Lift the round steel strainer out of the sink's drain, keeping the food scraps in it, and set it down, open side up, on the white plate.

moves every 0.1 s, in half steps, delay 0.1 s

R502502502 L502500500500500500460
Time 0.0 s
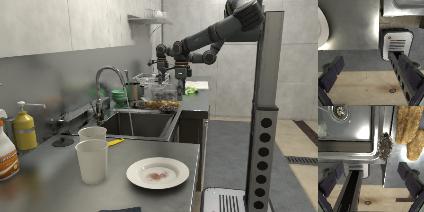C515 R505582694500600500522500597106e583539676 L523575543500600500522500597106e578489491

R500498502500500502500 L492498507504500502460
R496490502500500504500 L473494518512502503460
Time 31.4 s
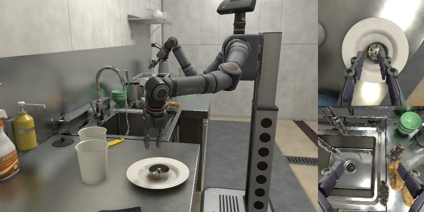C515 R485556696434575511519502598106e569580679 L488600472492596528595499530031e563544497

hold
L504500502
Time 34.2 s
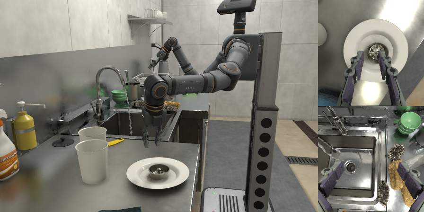C515 R486556696434575511519502598106e569580679 L488599472492596529595499530031e563545497

hold
hold
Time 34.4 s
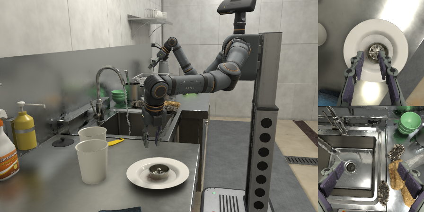C515 R486556696434575511519502598106e569580679 L488599472492596529595499530031e563545497

hold
hold
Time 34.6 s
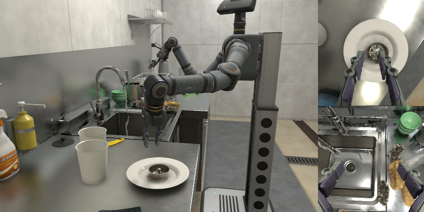C515 R486556696434575511519502598106e569580679 L488599472492596529595499530031e563545497

hold
hold
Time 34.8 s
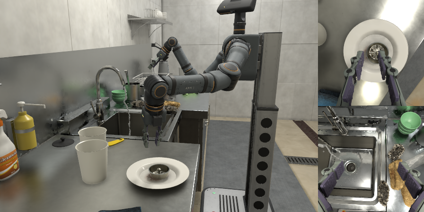C515 R486556696434575511519502598106e569580679 L488599472492596529595499530031e563545497

hold
hold
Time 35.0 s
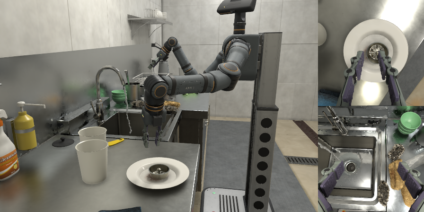C515 R486556696434575511519502598106e569580679 L488599472492596529595499530031e563545497

hold
hold
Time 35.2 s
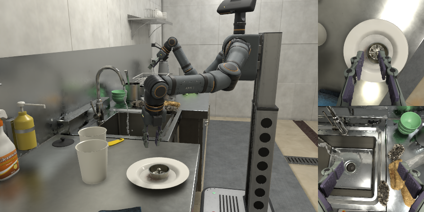C515 R486556696434575511519502598106e569580679 L488599472492596529595499530031e563545497

hold
hold
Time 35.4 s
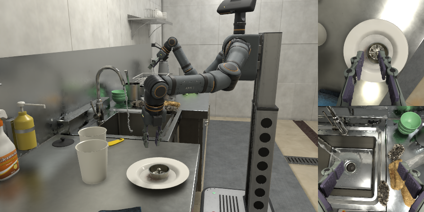C515 R486556696434575511519502598106e569580679 L488599472492596529595499530031e563545497

hold
hold
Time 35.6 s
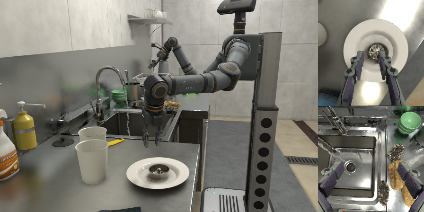C515 R486556696434575511519502598106e569580679 L488599472492596529595499530031e563545497

hold
hold
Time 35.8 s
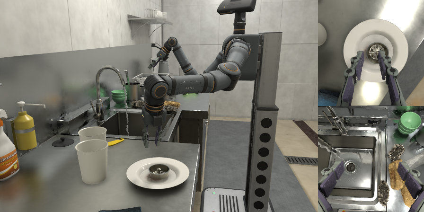C515 R486556696434575511519502598106e569580679 L488599472492596529595499530031e563545497

hold
hold
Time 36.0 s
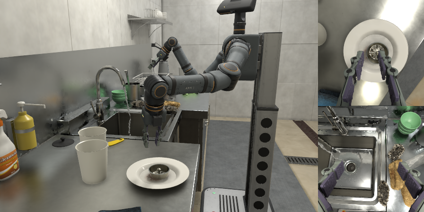C515 R486556696434575511519502598106e569580679 L488599472492596529595499530031e563545497

hold
hold
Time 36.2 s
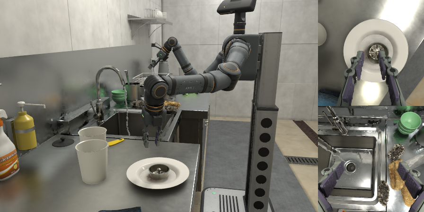C515 R486556696434575511519502598106e569580679 L488599472492596529595499530031e563545497

done
